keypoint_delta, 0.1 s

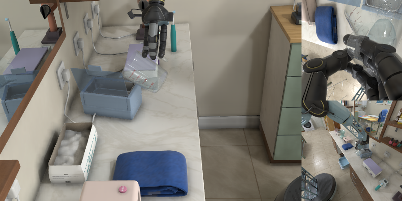R -31 619 1225, -12 81 -57, 8 58 81, 0, tips 0 -6 173, 30 -7 173, 0 12 177, -30 -9 173. Camera 872, -4 56 83, 100 6 0

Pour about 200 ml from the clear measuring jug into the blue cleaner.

R538511494471493499468498506t500513494i500498499m500476488r500502501
